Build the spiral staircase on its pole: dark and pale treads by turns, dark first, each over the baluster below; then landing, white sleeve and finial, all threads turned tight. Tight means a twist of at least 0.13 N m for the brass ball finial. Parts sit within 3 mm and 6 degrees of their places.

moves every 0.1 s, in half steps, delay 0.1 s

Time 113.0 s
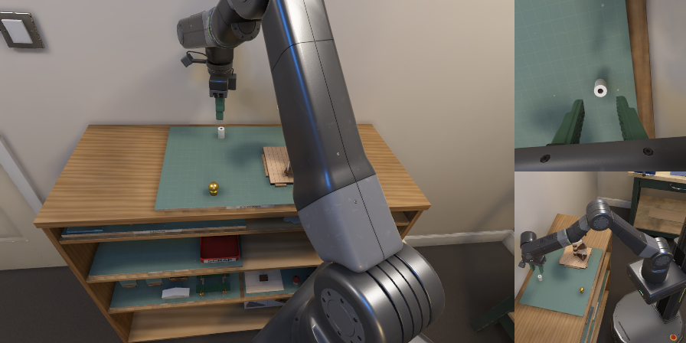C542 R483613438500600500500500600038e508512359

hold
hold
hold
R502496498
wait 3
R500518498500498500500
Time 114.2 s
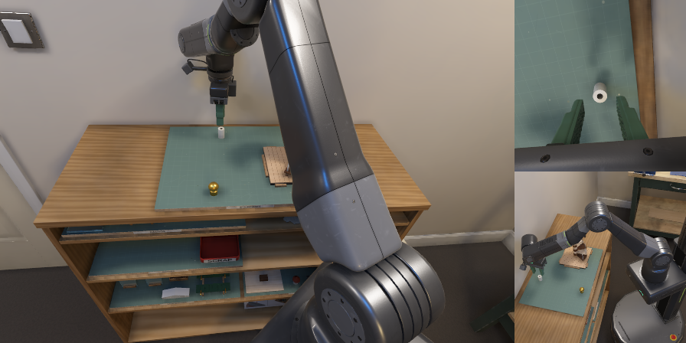C542 R483620438500600500499500600038e507515361

R500544498
R500532498
R501522496
R502510498
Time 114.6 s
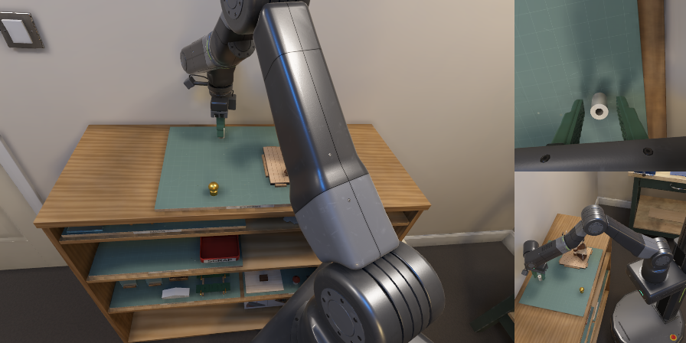C542 R483629438500600500499500600038e506519364

R500502498
hold
hold
R502498498500500500462
hold
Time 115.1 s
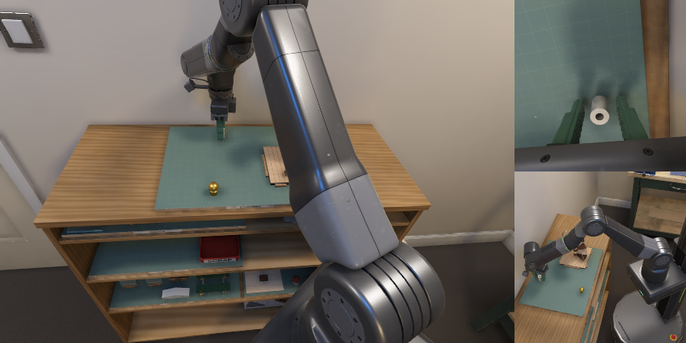C542 R483631438500600500499500600038e505520365

hold
hold
hold
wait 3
R505464495
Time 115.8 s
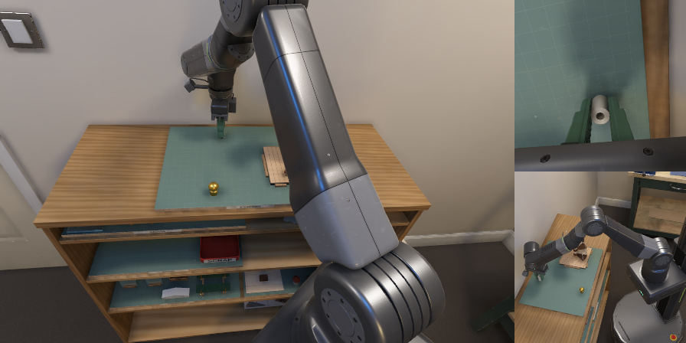C542 R484631438500600500499500600019e505520365

R514428489
R535400480502498500500
R554394472
R570392469500498498500
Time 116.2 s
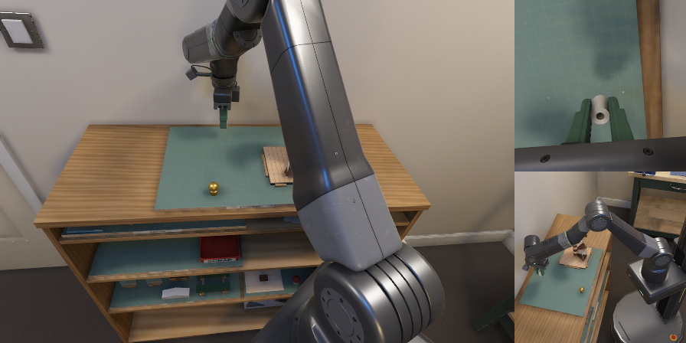C542 R487618436500600500498500600019e509512359

R576396470
R579398478
R580398484
R583398489498502500500
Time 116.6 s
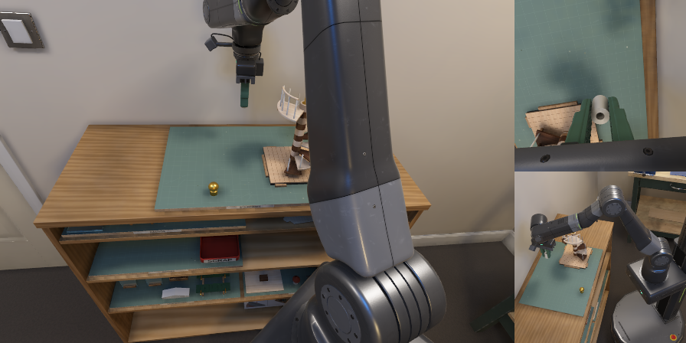C542 R505593430500600500498500600019e524497345

R583400487
R587408477500502498500
R590418460500502498500
R589438442
